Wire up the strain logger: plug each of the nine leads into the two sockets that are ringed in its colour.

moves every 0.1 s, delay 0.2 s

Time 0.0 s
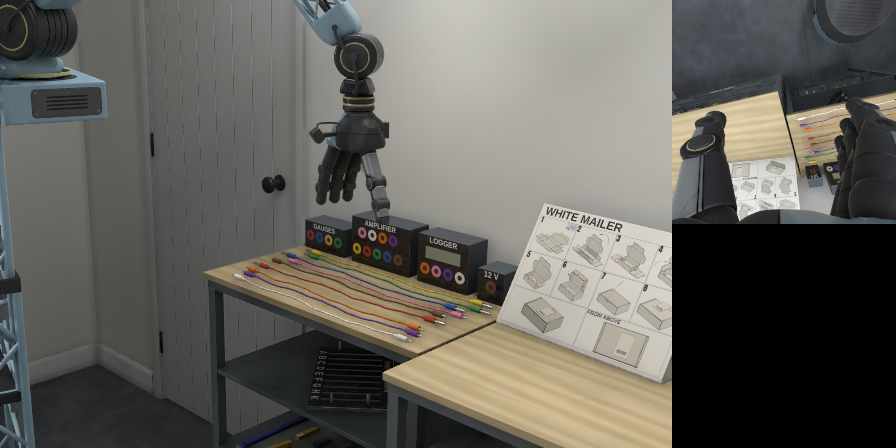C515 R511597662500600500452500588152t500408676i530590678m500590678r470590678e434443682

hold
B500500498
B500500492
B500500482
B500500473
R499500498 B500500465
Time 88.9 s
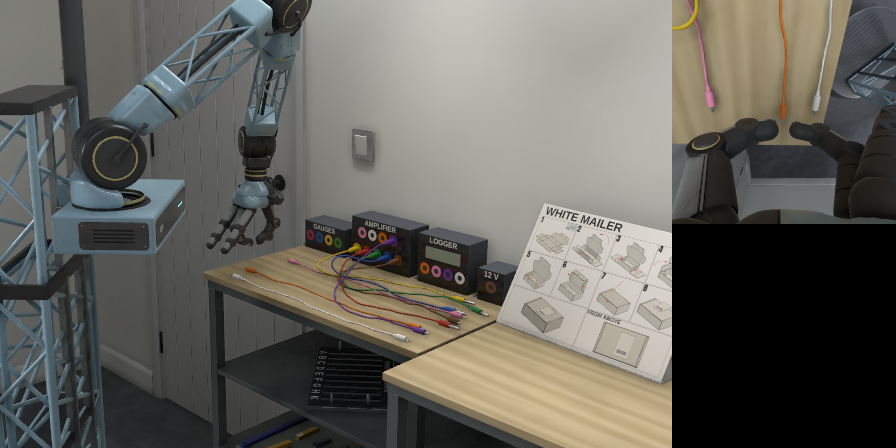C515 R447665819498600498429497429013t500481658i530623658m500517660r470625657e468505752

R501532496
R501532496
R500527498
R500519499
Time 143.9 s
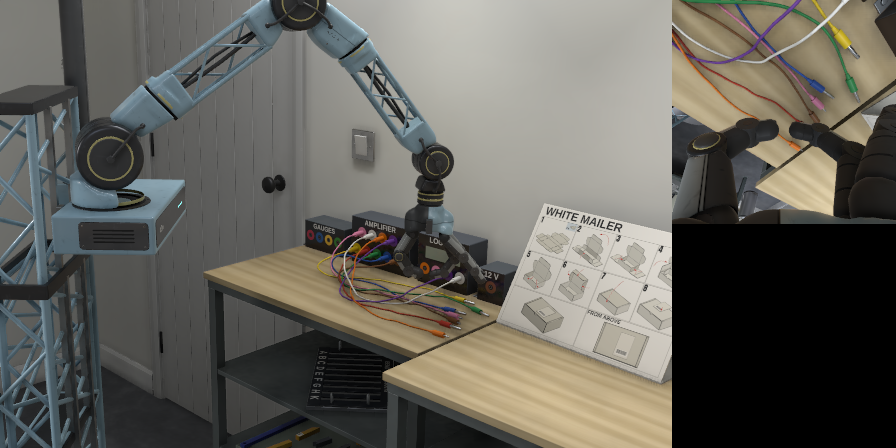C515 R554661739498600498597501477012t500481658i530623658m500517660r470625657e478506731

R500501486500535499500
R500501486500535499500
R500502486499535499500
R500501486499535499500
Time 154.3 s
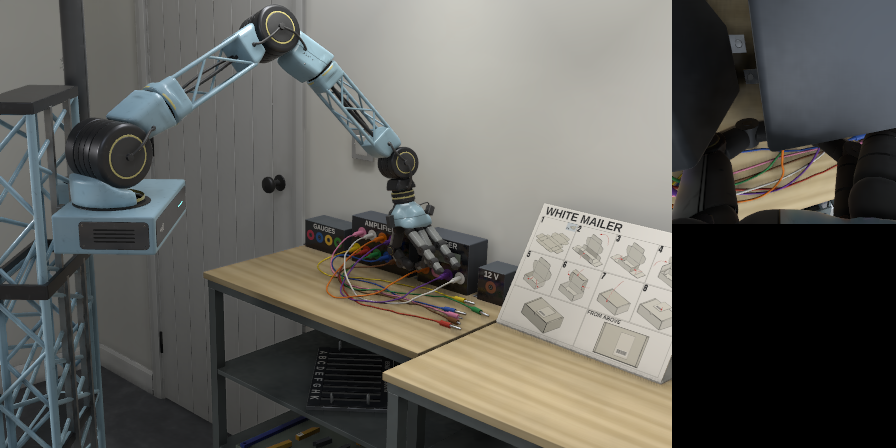C515 R552670795518597486562478425015t500480658i530620662m500518660r470621660e459523782

R504472482501515501500i500504496r500504496
R510489469502526503500t500502500
R515501462503533504500
R515505461503535503500
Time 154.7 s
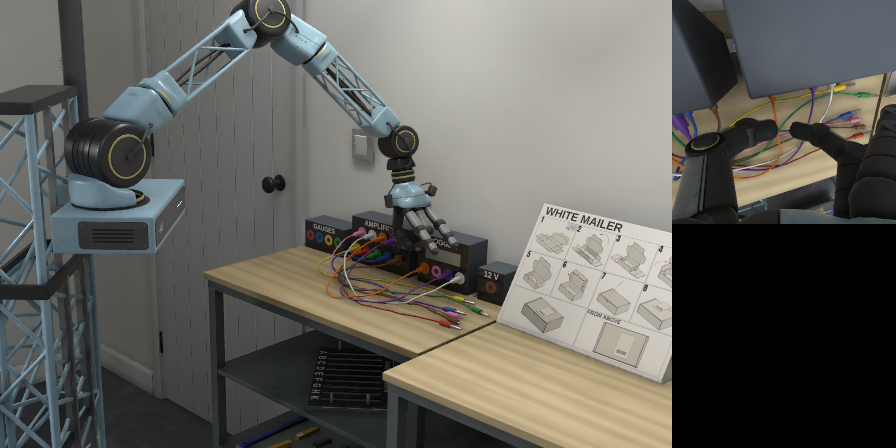C515 R553659788513598484545480413012t500481658i530624658m500517660r470621660e457517779

R513506462504536502500
R513506462504536502500
R514505462504535501500
R513506462504535500500
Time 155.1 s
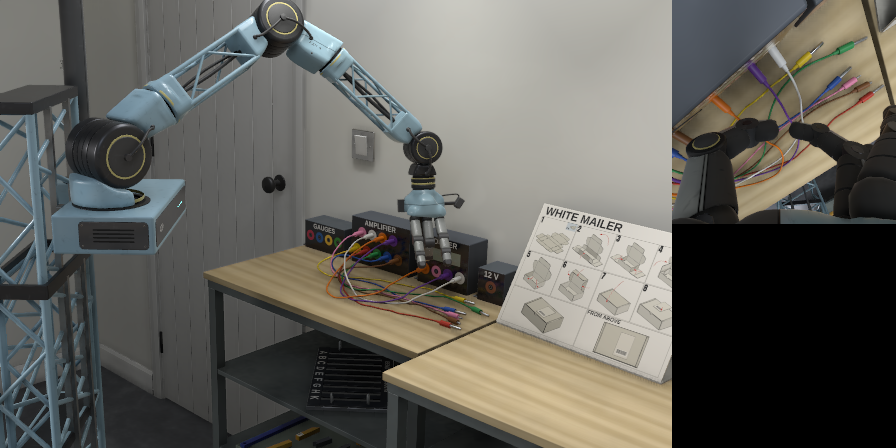C515 R558661772502599486495486401012t500481658i530624657m500516660r470621660e466522774

R512505464504533500500
R511505466504530500500
R509504473503521500500
R506502480501512499500
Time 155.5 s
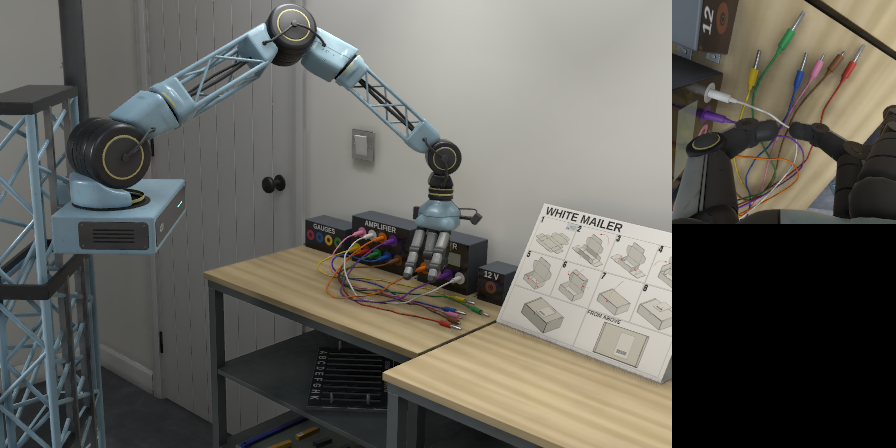C515 R563664757496600493449492414012t500481658i530625657m500516660r470621660e474526768

R503501489500506499500
R501500495
R501500498
hold
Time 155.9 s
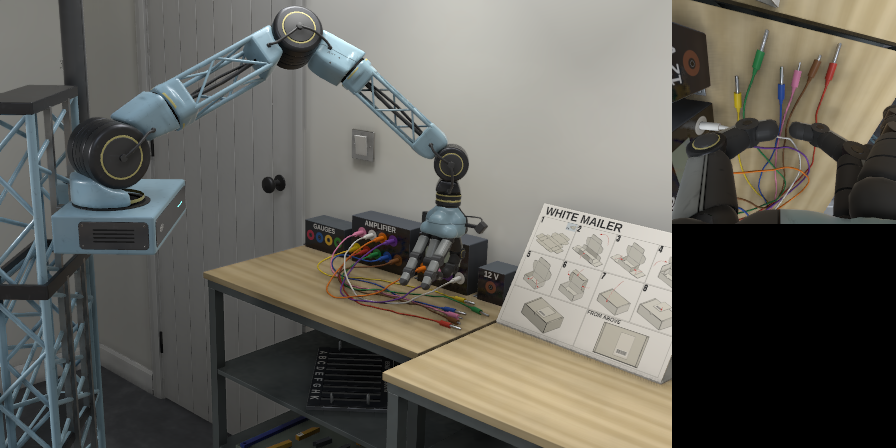C515 R565664751496600495439493421012t500481658i530625657m500516660r470621660e476526765

hold
hold
R500508500501500503500
R500517500503499505500
R500528499503499507500
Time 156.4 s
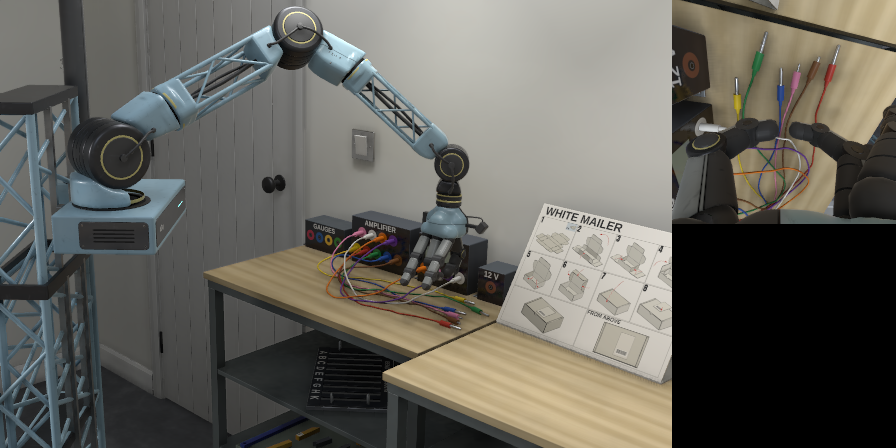C515 R565664751496600494439493421012t500481658i530625657m500516660r470621660e477527765

R501532498503499508500
R500532499503499506500
R500528499
R499519499
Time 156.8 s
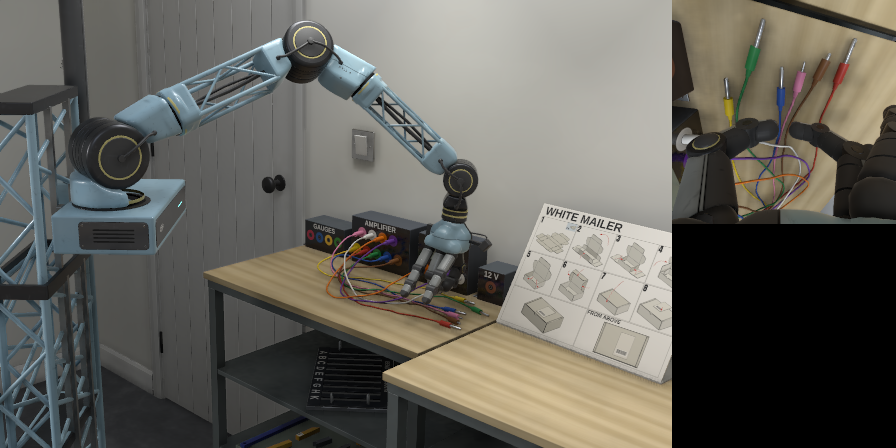C515 R565676751485599498441490420012t500481658i530625657m500516660r470621660e485539760

R499513501500500500500t500501500m500499500r500504497
R500506501500500501500t500504500m500495500
R500503500
R500501499501500502500t500504500m500495500
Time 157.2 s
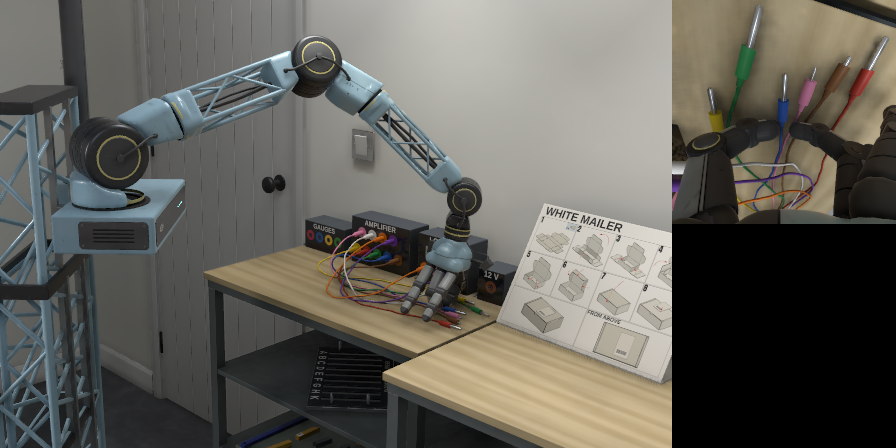C515 R565684751484599499442490420011t500482658i530625657m500516660r470623659e487543760

Rt500504500m500495500
R501500500501500502500t500504500m500495500
R500500500
Rt500501499i500500501m500496498
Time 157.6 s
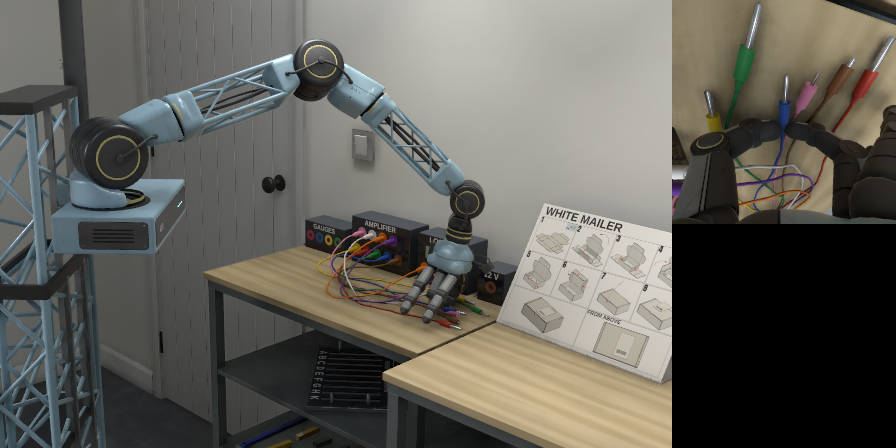C515 R565684751482598500442489419001t500486658i530625657m500511660r470625657e488544759

Rt500502498i500497503m500495497r500497503
Ri500494505r500496504
Ri500496503
hold
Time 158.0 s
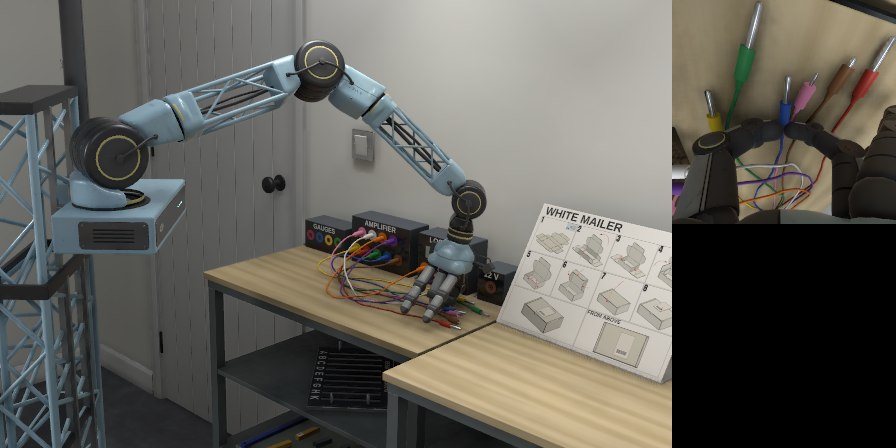C515 R565684751481598500442489419000t500487657i530623659m500510659r470624658e488544758

R501501500501500504500i500503497
R501501500503499511500
R501496499504499512500
R501485499t500503499i500505496m500495498r500499501
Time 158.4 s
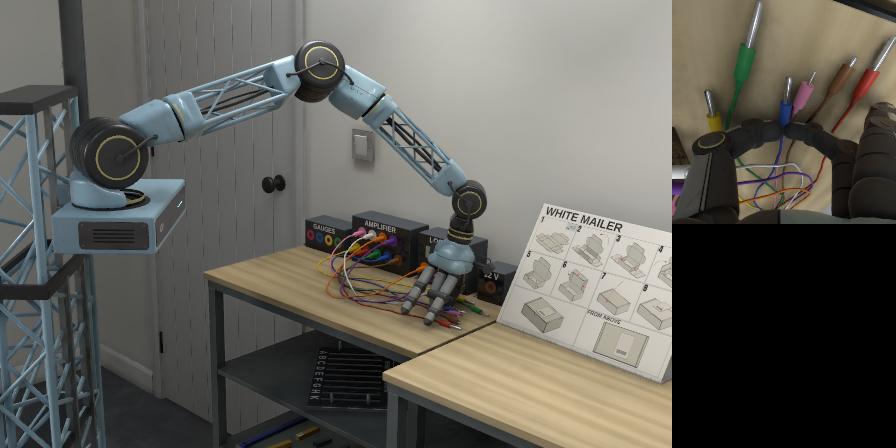C515 R565684751477597501442487419000t500488657i530615665m500509659r470621661e491548756

R499473500
R497465499t500504498i500504497m500493497r500498502
R486468494500498500500
R467477487500494500500t500505498i500501499m500492496r500498502
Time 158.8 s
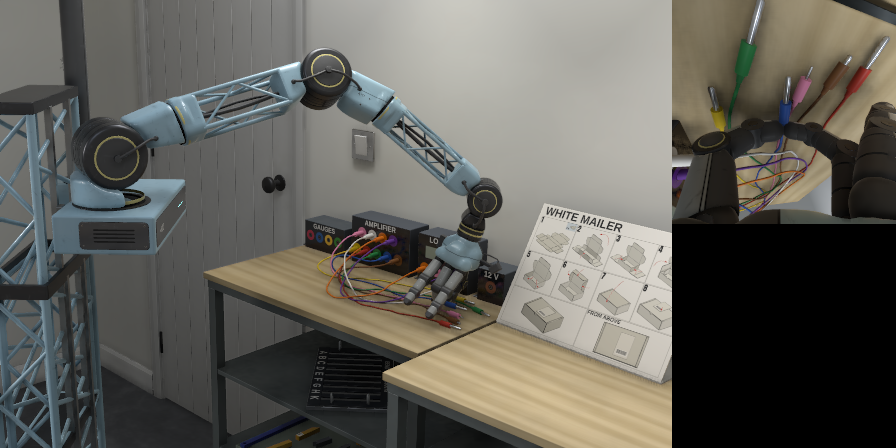C515 R565676751469595504444485418000t500488657i530617664m500509659r470620661e491544753

R449485484500491499500t500506497i500499500m500491495e474455510
R441491484500488499500
R438494488500486499500i500496503m500489494r500499501
R438495492500485499500t500507496i500493505m500488493r500499500
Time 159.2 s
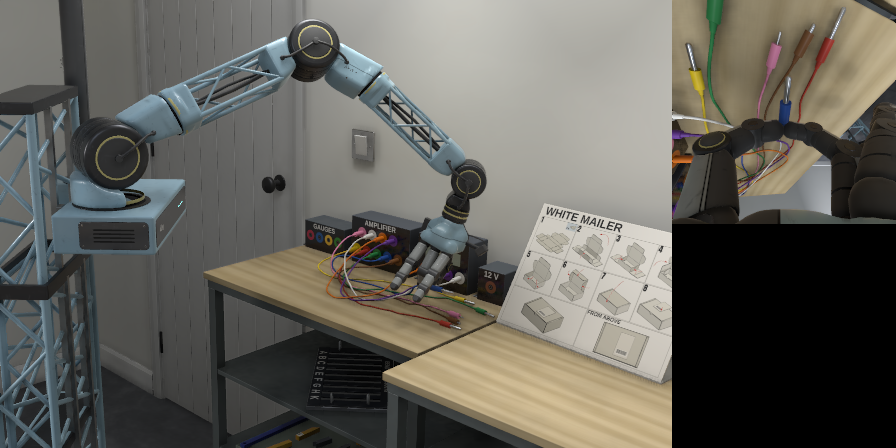C515 R550668745470595502452487413000t500488657i530617664m500509660r470617664e481525756

R437495498500485499500
R437495503501485499500t500508495m500487492r500499501
R437495507501485499500t500509495i500496502m500486492r500494504
R438494511501485499500
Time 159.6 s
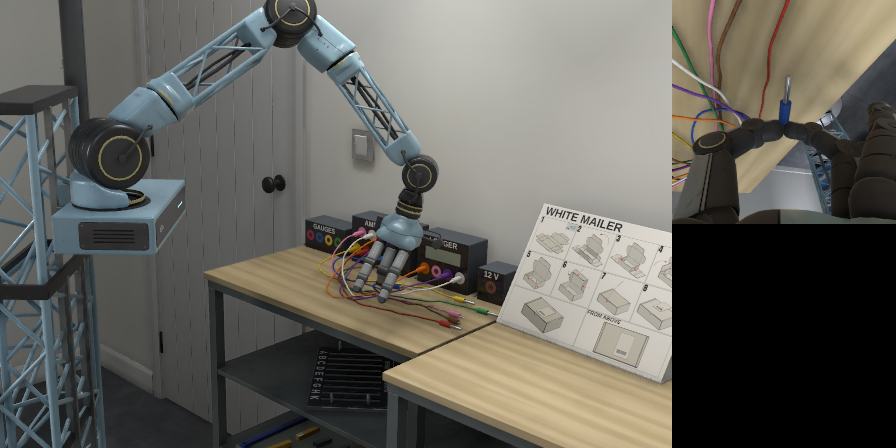C515 R523666743473596497471489405000t500488658i530610668m500509660r470615665e467508758

R439494517501485499500t500510494i500496502m500485490r500498501
R441495522501485499500i500497502m500484490
R443495526501484500500t500511494i500497502m500483489r500507495
R446495530501484500500
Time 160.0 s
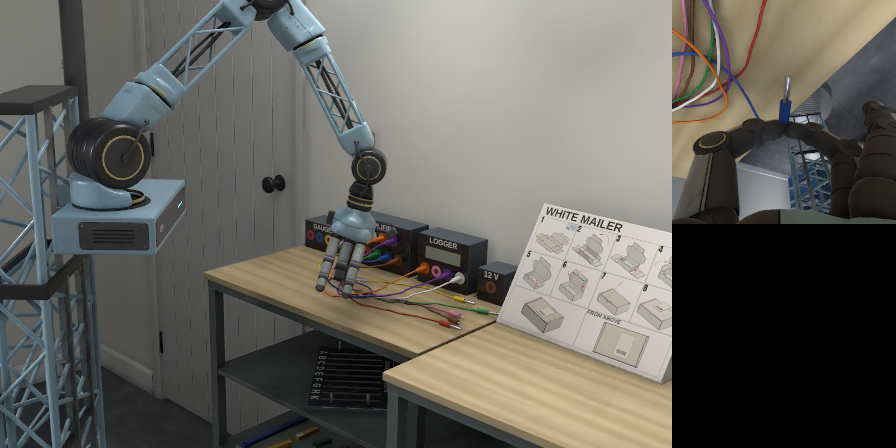C515 R497664749477597493493492401000t500488658i530606670m500509660r470606671e453496760

R449495535501484499500t500512493i500497502m500481488r500505497
R452495539502484499500
R455495543502484500500t500512492i500497502m500479486r500503498
R460494547502484500500
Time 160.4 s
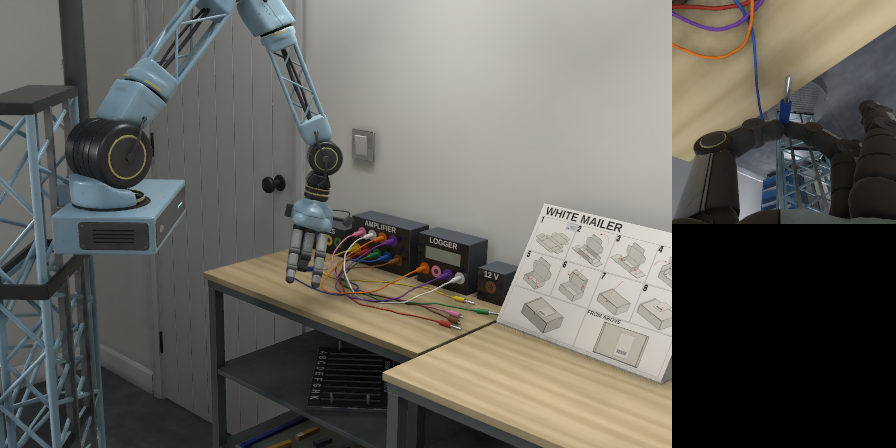C515 R475662763481598490516493402000t500488658i530603672m500509660r470610669e438489765

R465495551502484500500t500514491i500497501m500478485r500499501
R471495554503483500500
R478495557503483500500i500497501m500477484r500498501
R484494559503484500500
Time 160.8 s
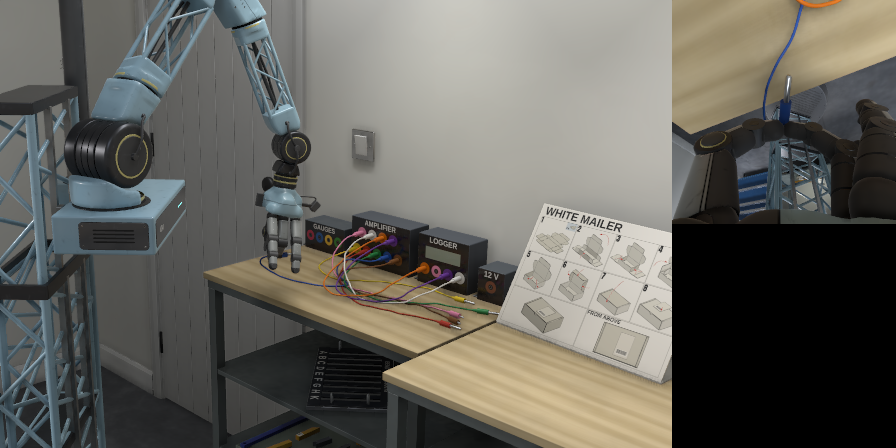C515 R459659783484598488539495408000t500489658i530600674m500509661r470611668e424487772

R491495562503484501500i500496502m500477485r500498501
R499495562503484501500t500511493i500494503m500482489r500494504
R507496561502487500500i500496502m500483489r500493504
R513496560502490500500t500512492m500481487r500495503
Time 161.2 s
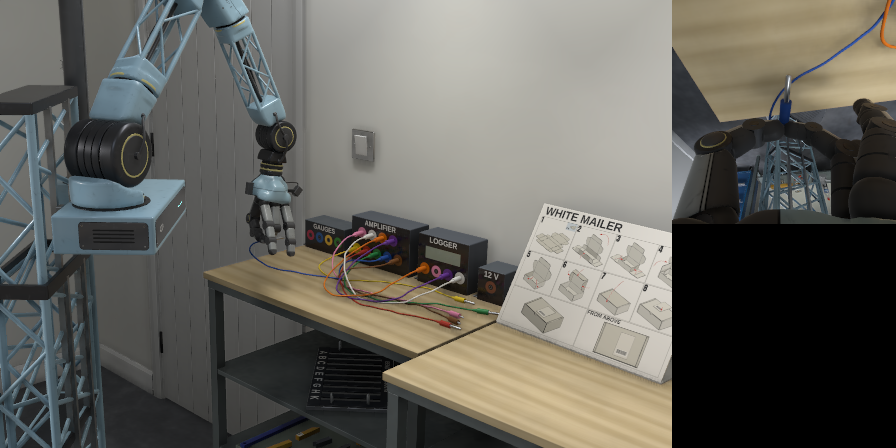C515 R453657809487598488561499421000t500489658i530597675m500509661r470608670e418490780

R519496559502494500500t500514491m500478485r500498501
R526496557t500515490m500476483r500498501
R530499554m500475482
R532503550
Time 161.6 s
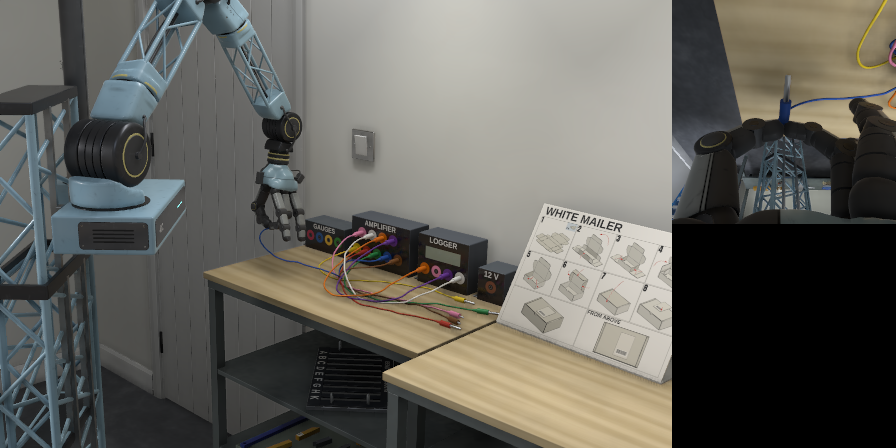C515 R460655835489599488570500429000t500489658i530594677m500509661r470602673e419499789

R528514538i500501500r500498501
R518528522501500500500
R509535510
R507531507
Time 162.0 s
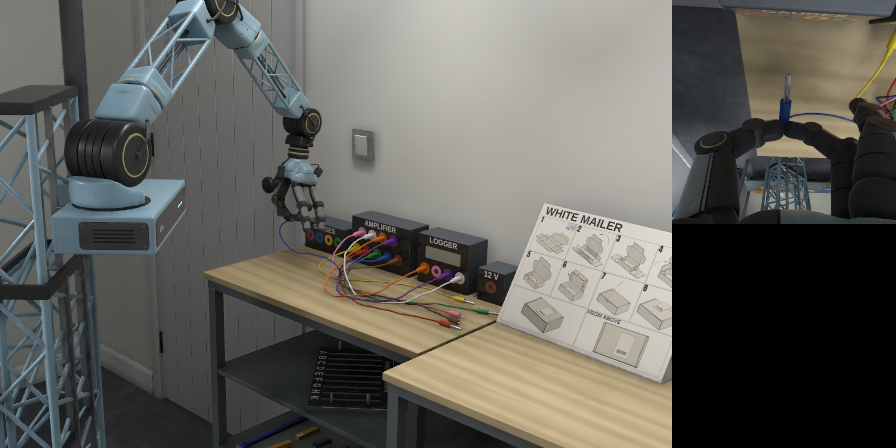C515 R472659853488599488570500429000t500489658i530595677m500509661r470600674e426513798

R507524507
R507519506
R505513504t500513492i500499500m500480487r500498501
R503507502t500509494i500497501m500485490r500497501
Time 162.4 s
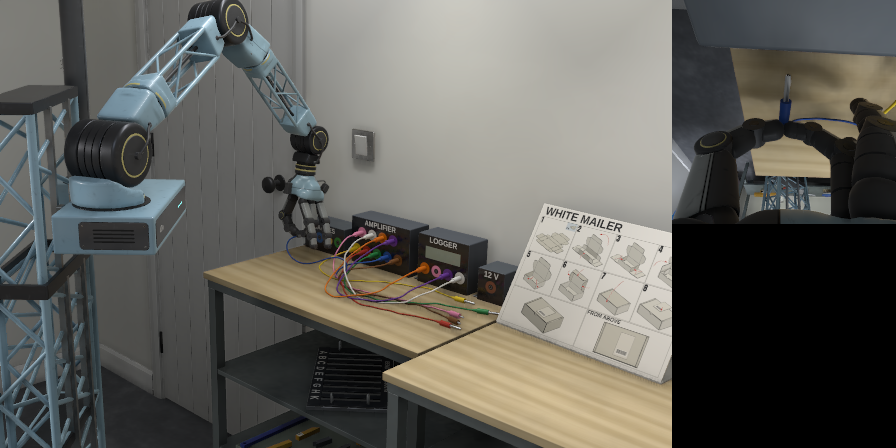C515 R475671857488599488570500429000t500489658i530595677m500509661r470600675e430523803

R501502501t500508495i500498500m500487492
hold
Ri500501499r500498501
hold
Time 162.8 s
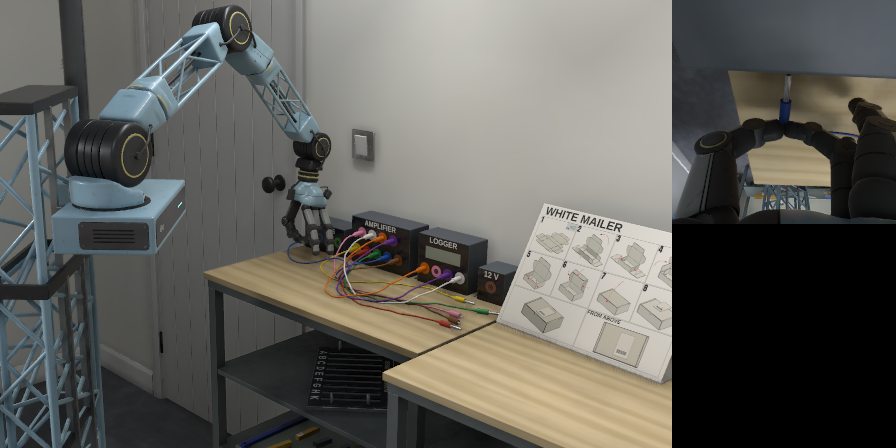C515 R476674858488599489570500429000t500488658i530592677m500509661r470597676e430525803

hold
R501500501500499500500
R502501502499497500500
R503502503
R504501504
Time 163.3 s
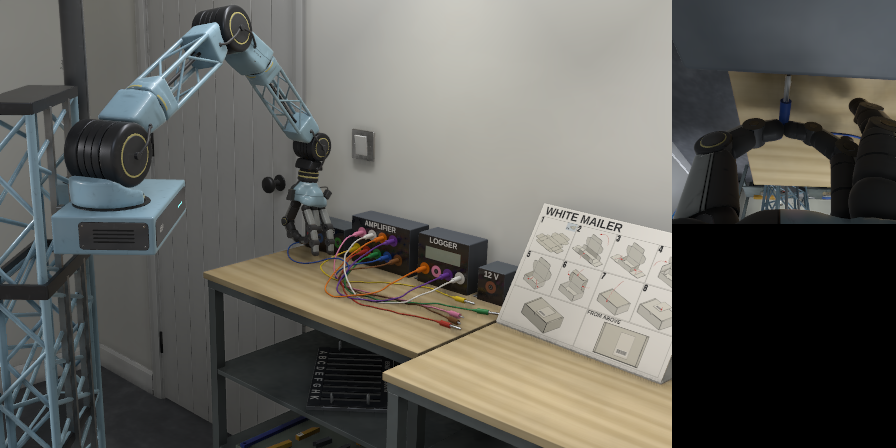C515 R477674858489599488572500430000t500488658i530594676m500509661r470595677e430525804

R506500504
R506499505
hold
hold
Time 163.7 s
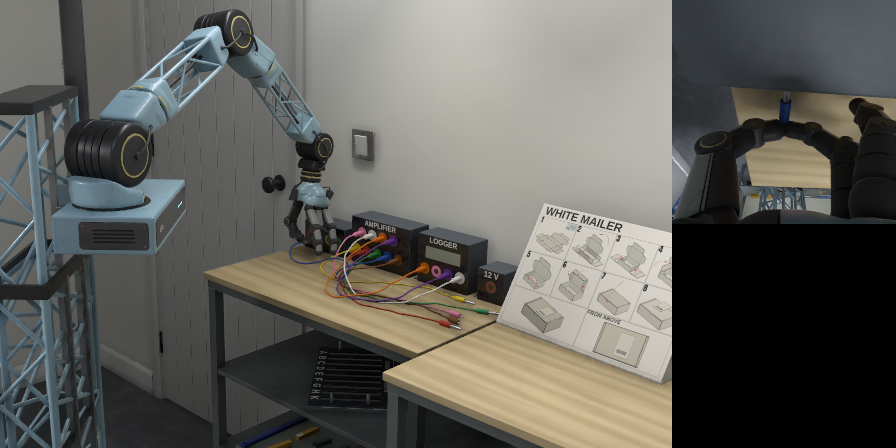C515 R479675860489599488572500431000t500488658i530594676m500509661r470595677e431528804

hold
hold
hold
R502500502503501498500t500507496i500501500m500489494
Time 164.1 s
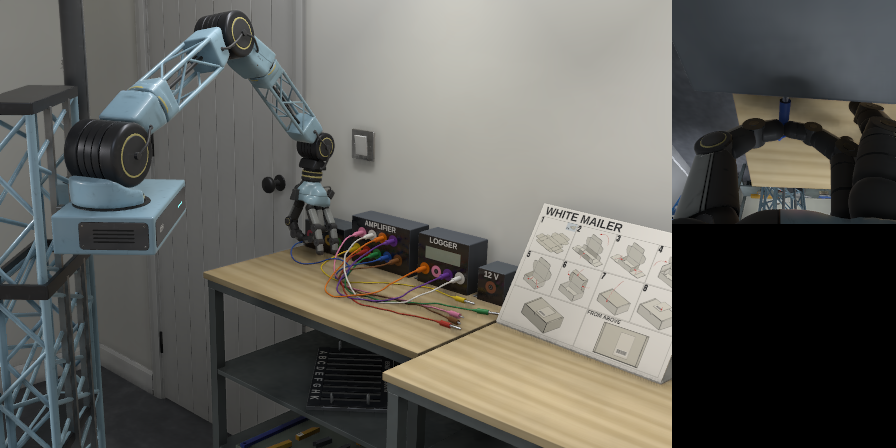C515 R479674861489599488572500431000t500488658i530594676m500509661r470595677e432528804

R504499503505502496500t500506497m500490495
R505499504505503495500t500505497m500491495
R505500504505504495500
R505500506506503494500m500492495
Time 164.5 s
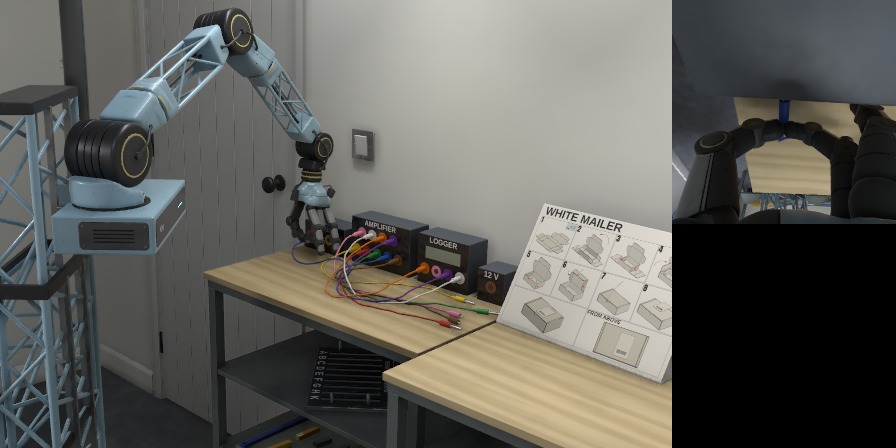C515 R480674862493599493570500429000t500488659i530595676m500508661r470595677e431526804

R507499506506503494500m500491495
R506498505505503494500t500506496m500490494
R508498505505503495500t500507496
R510498508t500508495m500489493
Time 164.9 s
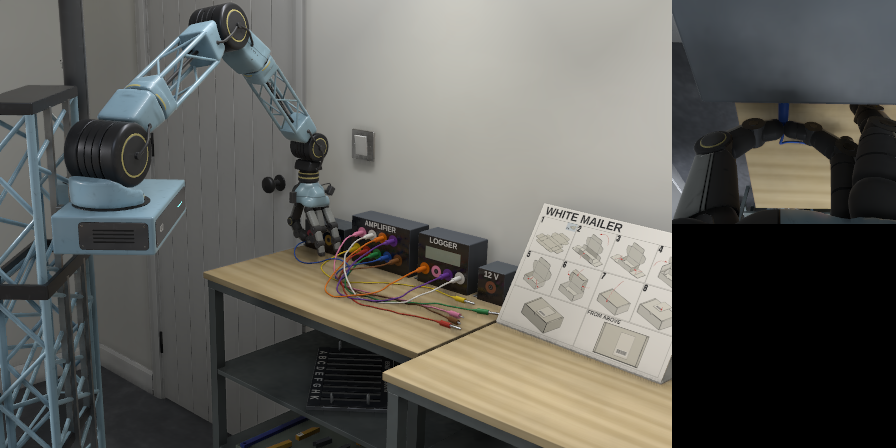C515 R481675863500600500567500426000t500487659i530595676m500509661r470595677e428523803

R512497510502501498500m500488493
R514497513
R512498510
R512496510
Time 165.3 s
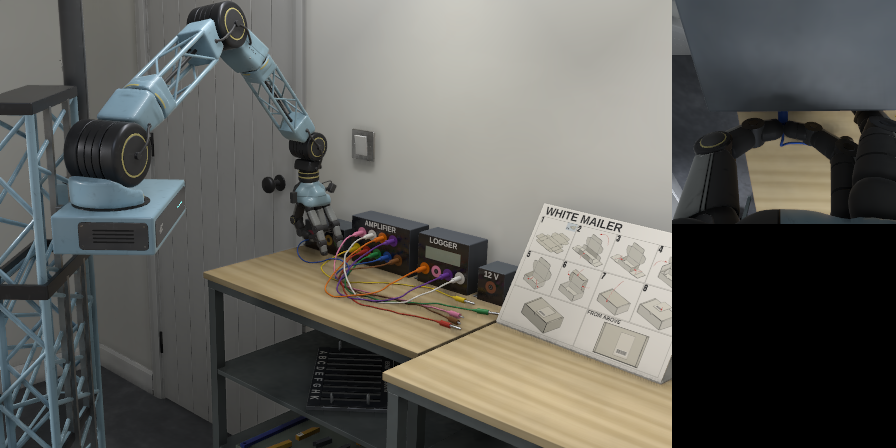C515 R484675866502600503566500425000t500488659i530595676m500509661r470595677e428523804

hold
R508497506
R504499502
R500499499
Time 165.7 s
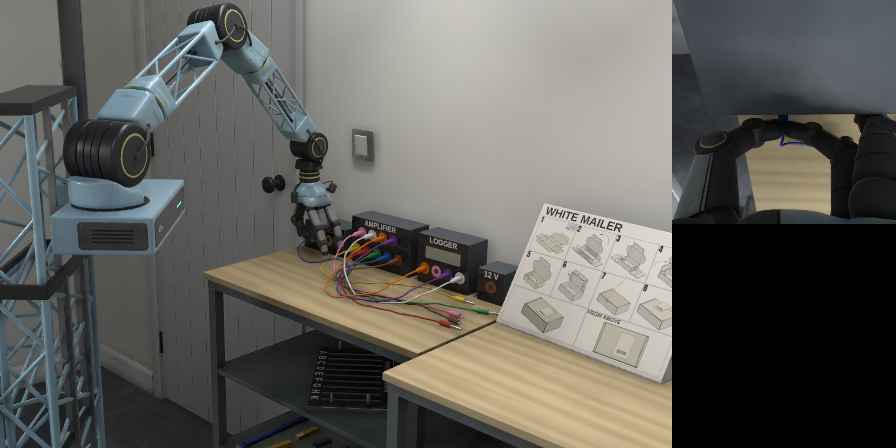C515 R484674866502600503566500425000t500487659i530595676m500509661r470595677e428523804

R498500496
R498500496
hold
hold
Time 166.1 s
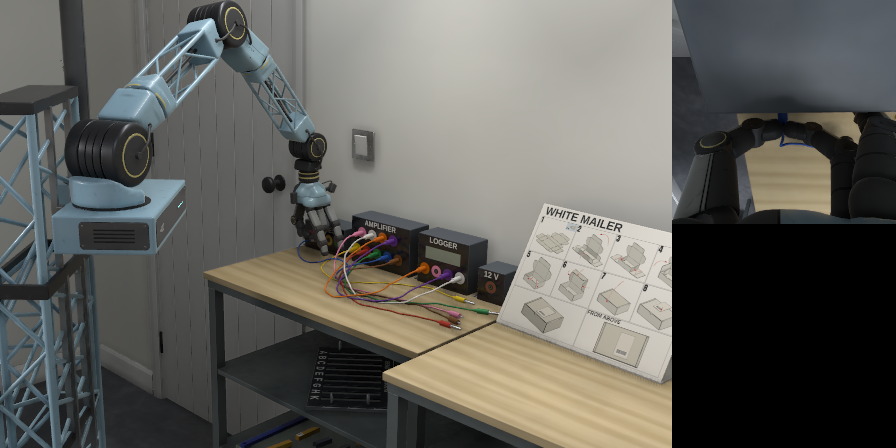C515 R484674865503600504566501425000t500487660i530595676m500509661r470595677e428522803

Rt500507495i500503499m500491494r500503498
Rt500501496i500514492m500498496r500514492
Rt500494498i500524486m500507499r500522487
R499499498t500492498i500521486m500510499r500517490
R499490498t500492500i500516489m500510501r500516489
R498480497t500495500i500509492r500510491
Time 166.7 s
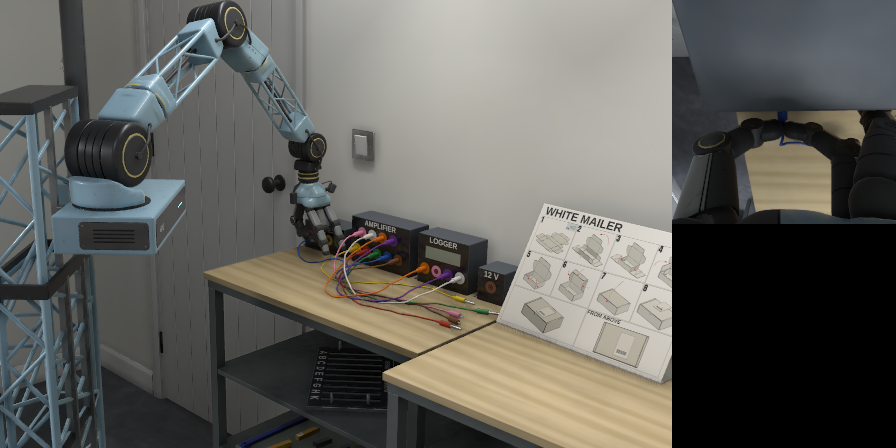C515 R483675865503600503566500425003t500485658i530612667m500511659r470611668e427522803

R497469497t500498500m500502500r500508493
R499463495500499500500t500502500m500498500
R508465482499496500500
R518472466499493500500r500501499
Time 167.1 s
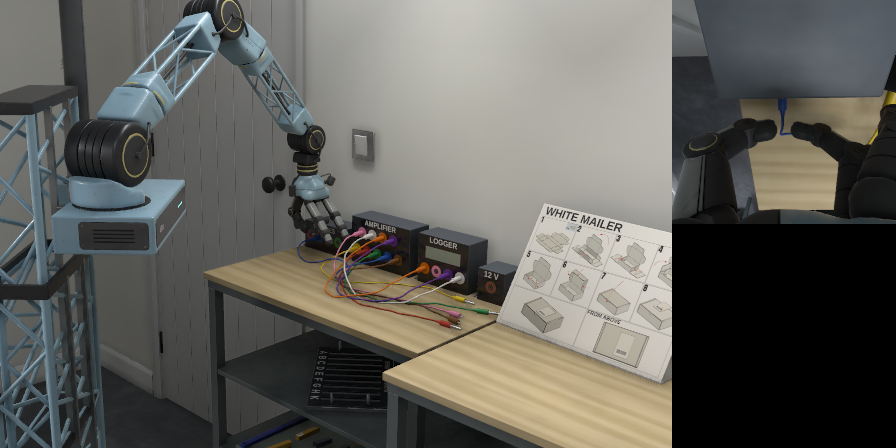C515 R482665864503600504566501425016t500479657i530624658m500519660r470623658e424514799

R525484453499487501500
R527495449499483501500
R528500448499481500500
R528500448499480500500
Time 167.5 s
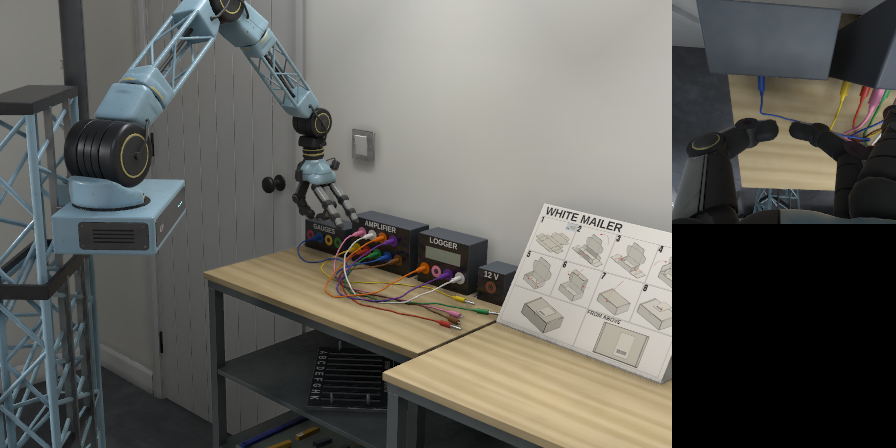C515 R490655849503600503576500435012t500481658i530624657m500516660r470624657e432504787

R528500447499480500500
R529500447499480500500
R528500448499480500500
R528500448499481500500
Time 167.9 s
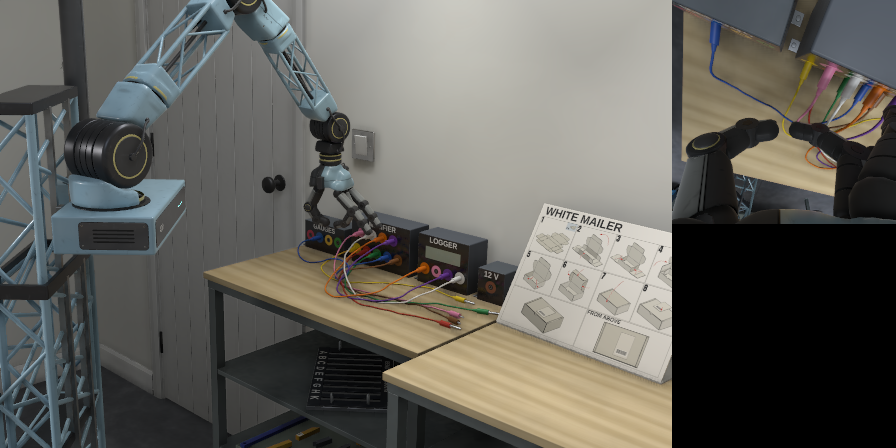C515 R502655827503600503592499460012t500481658i530624657m500516660r470624657e444499774

R530500449499481500500
R531500450499480500500
R532501450499480500500
R533502451500480500500
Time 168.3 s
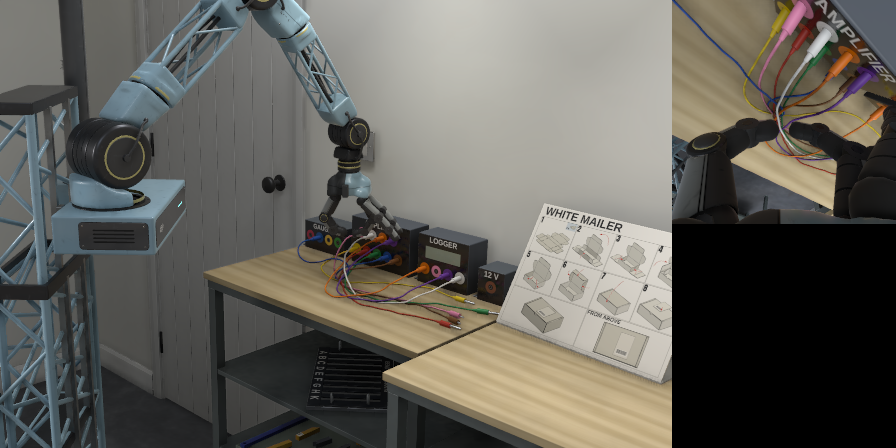C515 R514656805502600503599498489012t500481658i530624657m500516660r470624657e455496759

R534504452500480500500
R535506453499480500500
R536508454499480499500
R537508456500480499500
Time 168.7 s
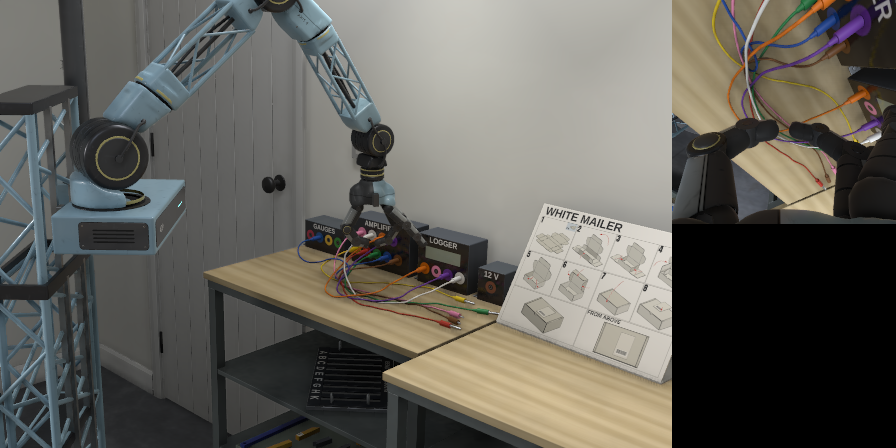C515 R528657784502600502598498519012t500481658i530624657m500516660r470624657e467498743

R538508456500480499500
R540507457500480499500
R541507459500480499500
R541508460500481499500
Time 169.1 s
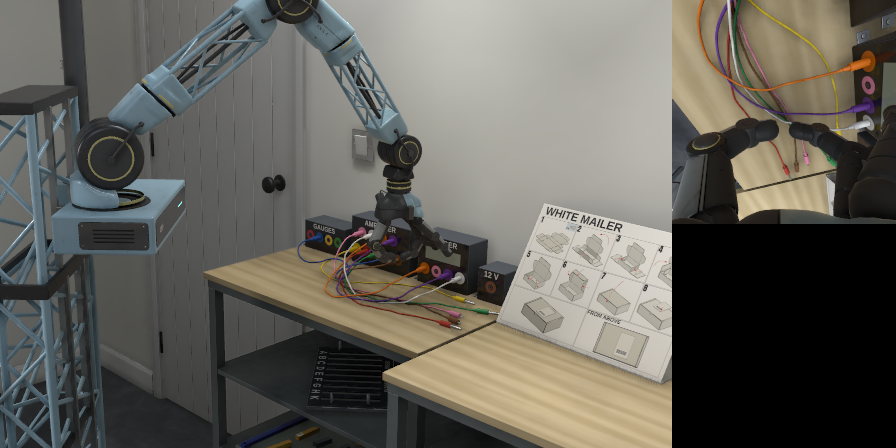C515 R544660765502600502588497547012t500481658i530624657m500516660r470624657e477504728

R540508462500484499500
R536506466500487499500
R527504476500493499500
R517503484
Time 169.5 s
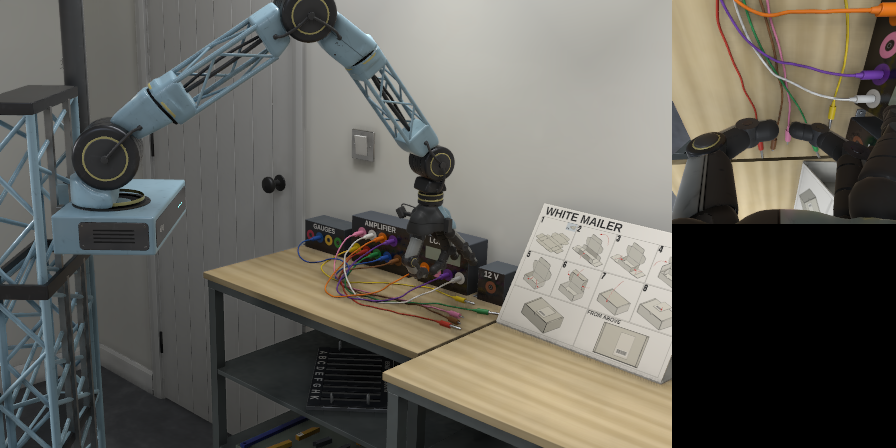C515 R561663748502600503572497569012t500481658i530624657m500516660r470624657e486512714

R508501493500500499500
R503501497
R501500499500500500500
hold
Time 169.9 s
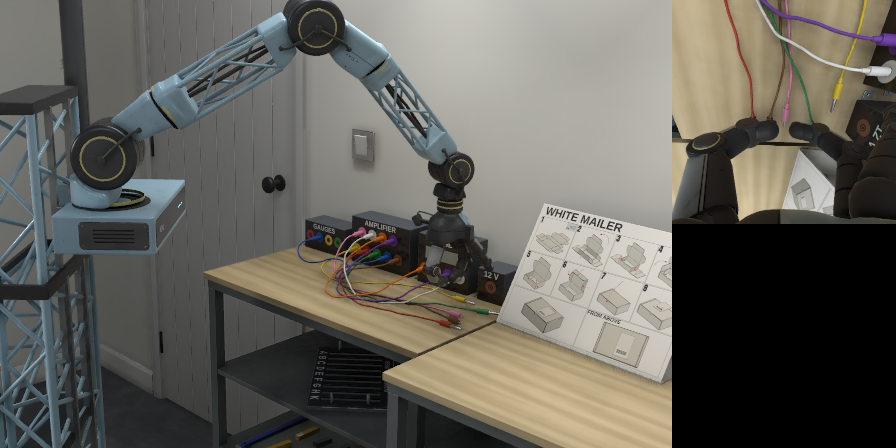C515 R568664742502600503569496572012t500481658i530624657m500516660r470625657e488515711

hold
hold
R500508502500501500500
R501517504500503500500
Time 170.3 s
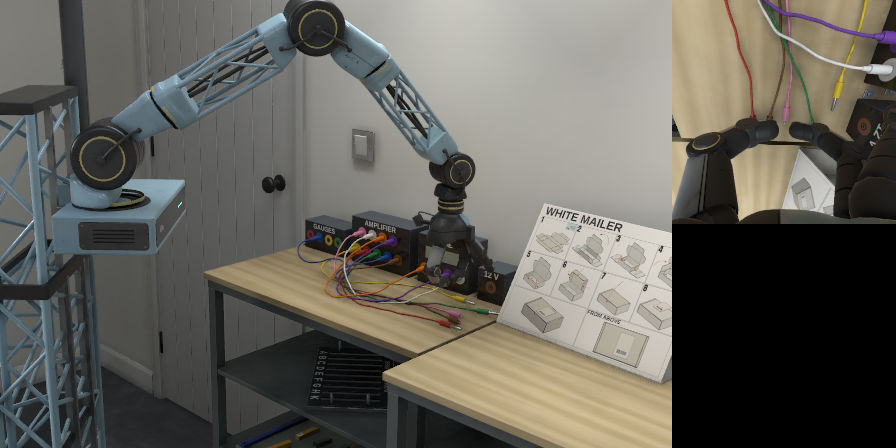C515 R568664742502600503569496572012t500481658i530624657m500516660r470625657e488515711

R502527505500505500500
R503530505500505499500
R501531504499504499500
R500527502
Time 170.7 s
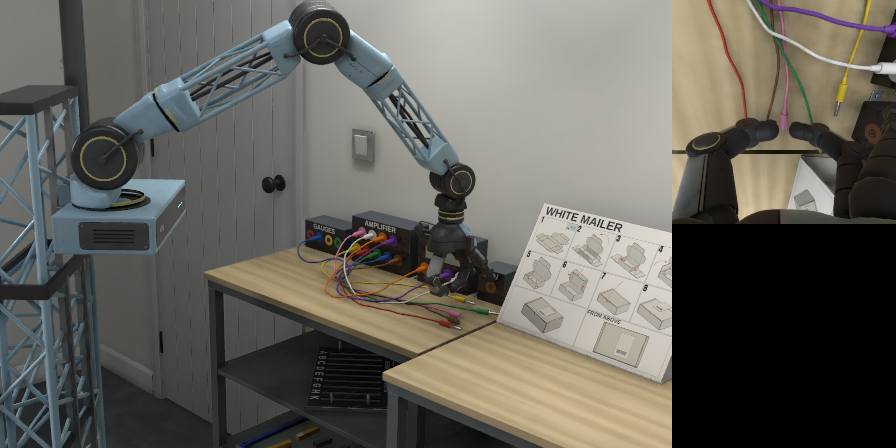C515 R569674744502600503574497568012t500481658i530624657m500516660r470625657e492522714

R500520500
R500513499t500501500m500498500
R500506500501500500500t500504500m500495500
R500502500502500501500
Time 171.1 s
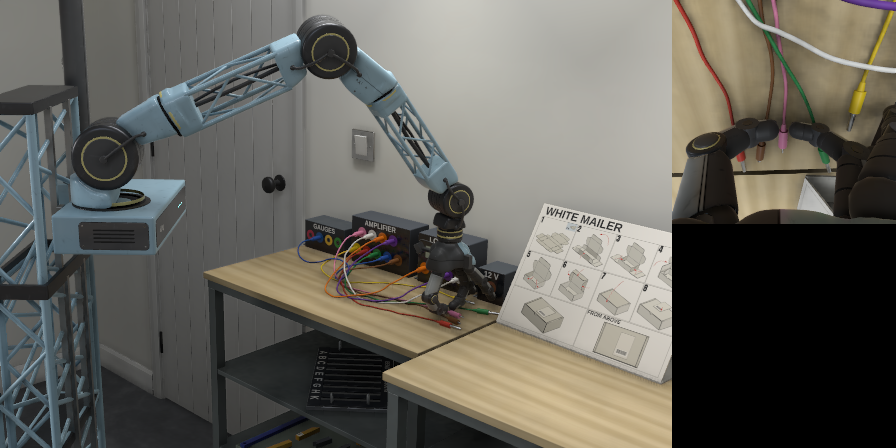C515 R569684744503600502574497567011t500481658i530624657m500516660r470625657e495528716

R500500500503500501500t500504500m500495500
R500501499503500501500t500504500m500495500
R500501500502500501500t500504500m500495500
R500500500502500501500t500504500m500495500
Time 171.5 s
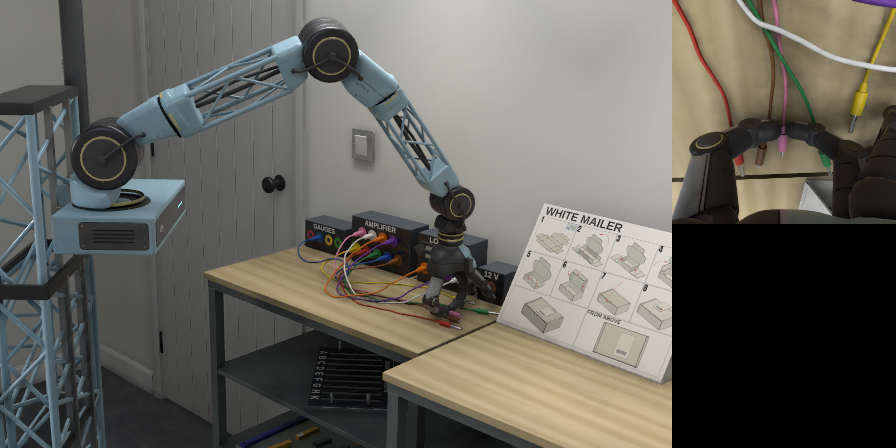C515 R569684744501600505574496567002t500485658i530624657m500510660r470625657e496529713

Rt500502499i500499501m500495497r500499501
Rt500503498i500497503m500494496r500496504
Rm500494496
R500501500i500495504m500494497r500494505
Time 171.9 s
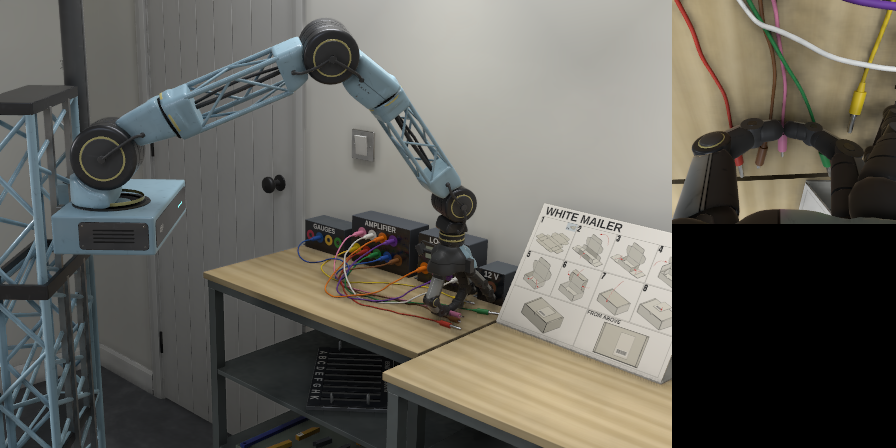C515 R569684744501600507574495567000t500487658i530624658m500508660r470624658e496529711

Ri500495504r500496503
R500501500505501503500e503505489
R500501499513501507500t500504499i500496503m500493497r500497502e507513469
R501495498514501507500
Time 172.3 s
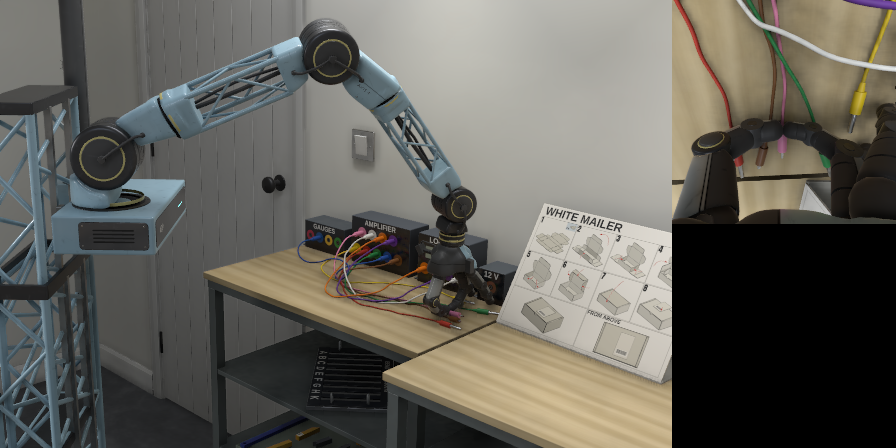C515 R569684745499600509575495566000t500487657i530618662m500508660r470618662e496530710

R501484498i500497503r500497503
R500473501503499501500
R498465502501498500500t500505497i500497502m500491495r500497502
R494466503499490500500i500499501r500501499
